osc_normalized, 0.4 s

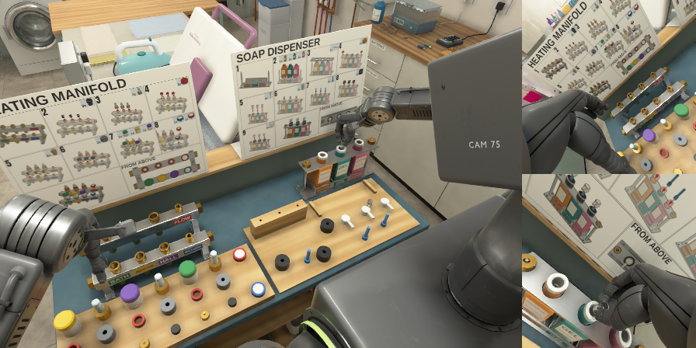R 614 -340 171, 0 0 -100, 100 0 0, 9, tips 13 27 105, 20 49 106, 5 49 105, -8 35 49, -18 34 45. L 401 347 332, 0 0 -100, -100 0 0, 81, tips 13 10 103, 18 -89 104, 3 -90 105, -11 -90 102, -24 -88 86. Base. Camera 17 250 794, 64 -33 -69, -45 -89 1

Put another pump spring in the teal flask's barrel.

[0.007, 0.001, -0.067, -0.003, 0.019, 0.000, 1.00, 0.004, 0.026, -0.013, -0.003, -0.006, -0.006, 0.000, -0.006, -0.003, 0.001, 0.006, -0.008, -0.002, -0.001, -0.005, 0.000, 0.000, 0.000, 0.000, 0.000, 0.000, -1.00, 0.000, 0.000, 0.000, 0.000, 0.000, 0.000, 0.000, 0.000, 0.000, 0.000, 0.000, 0.000, 0.000, 0.000, 0.000, 0.000, 0.000, 0.000]
